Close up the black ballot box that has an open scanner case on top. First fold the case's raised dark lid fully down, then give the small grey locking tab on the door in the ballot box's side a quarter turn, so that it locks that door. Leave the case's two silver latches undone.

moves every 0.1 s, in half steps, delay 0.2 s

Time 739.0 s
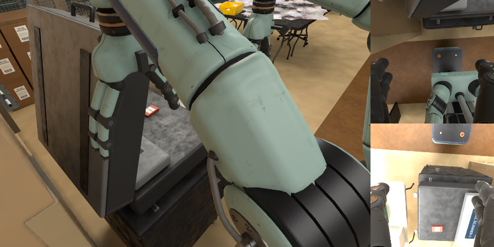C540 R553585415500600500433500426152t500408677i515590678m485590678e629551383 L478571332500600500567500574152t500592677i515409678m485409678e526548273

hold
R499510498500502500500t500504500i500497500m500497500 L500496500504500502500t500496500i500504500m500504500
R499524494501504502500t500507500i500493500m500493500 L500488500512498504500t500493500i500507500m500507500
R500534493502504503500t500510500i500490500m500490500 L498478501521496508500t500490500i500510500m500510500
R499534491502506503500t500510500i500489500m500489500 L498468504529494513500t500489500i500510500m500510500
R499540491500506504500t500509500i500490500m500490500 L496460512534492514500t500491500i500511500m500511500
R498550489500508504500t500507500i500490500m500490500 L491454520537492515500t500493500i500511500m500511500
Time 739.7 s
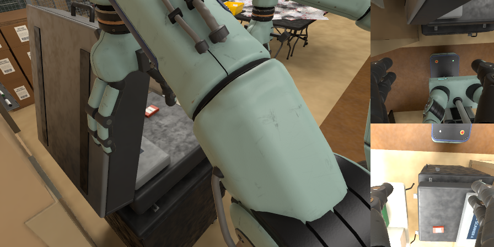C540 R553591414499600501431500428142t500417677i515581679m485581679e631550382 L477568332496599510566495575142t500583677i515418678m485418678e526547268

R498560489501510506500t500506499i500490499m500490499 L486450527537492515500t500494500i500504500m500504500
R497568488501510506500t500506499i500490499m500490499 L483450534537492515500t500494500i500504500m500504500
R497574488501510506500t500507500i500489500m500489500 L477448540540492516500t500502500
R497578488501512506500t500508500i500489500m500489500 L472446547540492516500t500495502i500510501m500510501
R499582487501512506500t500508500i500489500m500489500 L463446555538492517500t500502500i500501500m500501500
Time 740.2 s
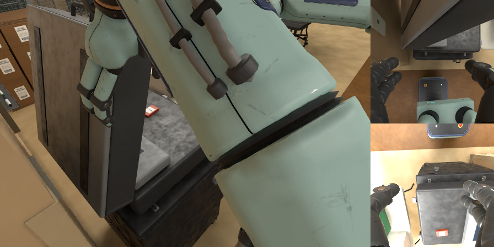C540 R552606411495600502425498434115t500428676i515566678m485566678e638549379 L474556340481590540562479576120t500572677i515429678m485429678e528546256

R499586487500514507500t500508500i500488500m500488500 L455446565538492517500t500497499i500500499m500500499
R498590489498514508500t500508500i500488500m500488500 L448450576537492515500t500495500i500502500m500502500
R497590488498514508500t500509500i500488500m500488500 L442456582533494513500t500486500i500510500m500510500
R499592487498514508500t500509500i500488500m500488500 L438468587528494511500t500499499i500499500m500499500
R500592488498514508500t500509500i500488500m500488500 L437480592522496510500t500503499
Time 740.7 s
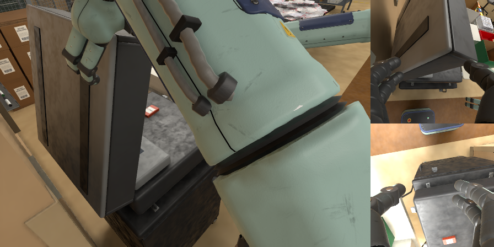C540 R551629408490599503418493443086t500440677i515549678m485549678e642549377 L462542357467570564560463571113t500569677i515434678m485434678e528546255

R499592491496512509500t500509500i500488500m500488500 L456496590514498508500
R499594491496512509500t500510500i500488500m500488500 L481510584508498505500
R502594492496514509500t500511500i500489500m500489500 L512514574503500505500
R502592492495514510500t500512500i500495500m500495500 L538512563499504505500
R501592495492514510500t500512500i500496500m500496500 L558512561496508505500
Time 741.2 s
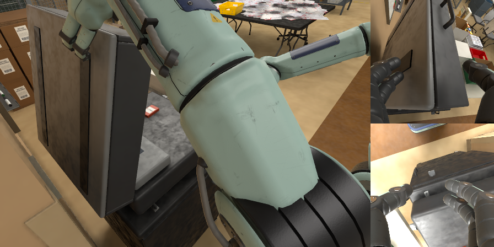C540 R551654405483599502412486454055t500454677i515531678m485531678e641549380 L452540380462560571561458567114t500569677i515432678m485432678e523549272

R502592496492514510500t500512500 L577522577493510504500m500507501
R504592500493514511500t500501500 L589532589492510502500m500513502
R505590501491514512500t500506498i500493498m500493498 L591538592492512502500m500515503
R504588502491512512500t500502500i500499500m500499500 L585542586492512502500m500517503
R504584502489512513500t500505500 L583544583491510501500m500518503
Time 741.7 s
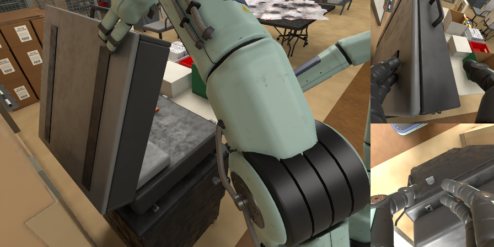C540 R551678403475597498409476468036t500468677i515526678m485526678e635553388 L467544397463562570568467565119t500569677i515432678m485422676e527549281

R504582502490512515500t500499501i500502501m500502501 L582550581491510501500m500518503
R505580504489514516500t500506498i500496499m500496499 L582554581492512502500m500518502
R503576505490514518500t500502500i500501500m500501500 L580558578492512502500m500518502
R505574509490514518500 L578560574492512502500m500518502
R506572510489512521500t500499501 L578564574492512502500
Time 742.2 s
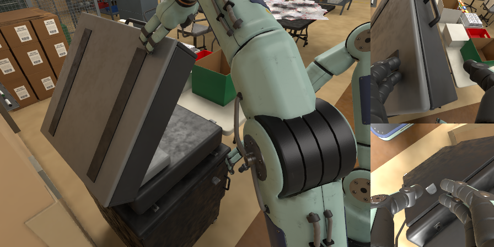C540 R551700403462592492409462482027t500473676i515523677m485523677e628561402 L487555417467566567576476561117t500570677i515432678m485429678e534551295

R506570510488514523500 L574570572490512503500m500515501
R505564511491514524500 L572574569490512503500
R503560510492514526500e525586569 L568580566490512503500
R501552509496516528500e529590564 L565584561492512502500m500509501
R501546509497516530500e534592556 L563586558492512502500m500507501
